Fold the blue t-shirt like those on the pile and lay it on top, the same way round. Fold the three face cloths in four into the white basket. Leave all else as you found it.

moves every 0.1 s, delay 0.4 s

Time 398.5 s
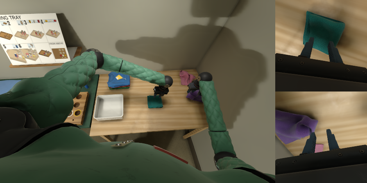C557 R616694375499599513401500489030e617668244 L545706368481598498598519508039e441604371

L501499499500500500500
hold
hold
hold
hold
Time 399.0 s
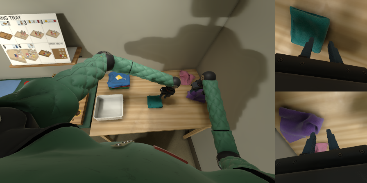C557 R619694375499599513401500489030e618667244 L554708368478597499597522508039e449605370

L498499499
R497498500 L497498500
L497498500
hold
L499499499
hold
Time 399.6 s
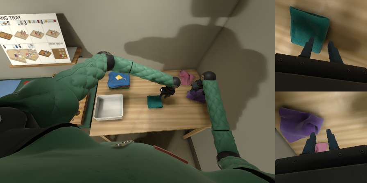C557 R619694376499599513401500489030e618667244 L554708369478597498597522508039e449605370

L498501498500500500503
L495505497500501500500
L493511496500502501504
R499498499 L493516496
L495520496500501501500
L497520498
